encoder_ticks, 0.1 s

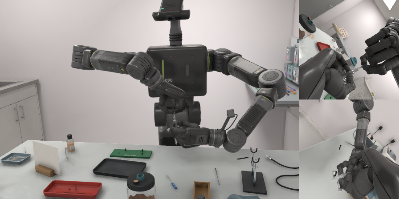R joints 104 32 -102 88 136 -60 -56, 446 -31 210, -4 7 -100, -18 98 8, 0, tips 18 36 106, 20 53 108, 6 44 65, -9 41 58, -21 40 53. L joints 78 28 -114 75 -147 -57 -38, 436 -41 176, -65 -73 21, -75 67 2, 0, tips 18 -36 106, 19 -55 108, 7 -45 62, -11 -43 55, -23 -42 51. Torso joints 370. Base. Camera 1377 -72 502, -97 -5 -24, -4 100 -4
3226,2408,892,3046,3594,1362,1410,0,18,36,106,20,53,108,6,44,65,-9,41,58,-21,40,53,2936,2361,755,2904,376,1395,1620,0,18,-36,106,19,-55,108,7,-45,62,-11,-43,55,-23,-42,51,370,0,0,2048

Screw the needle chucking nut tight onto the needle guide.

3299,2451,810,3160,3512,1536,1656,0,18,41,103,20,49,105,6,45,63,-10,42,56,-21,41,51,2937,2362,755,2905,376,1396,1621,0,20,-55,95,24,-35,91,7,-45,62,-11,-43,55,-22,-42,50,369,0,0,2048
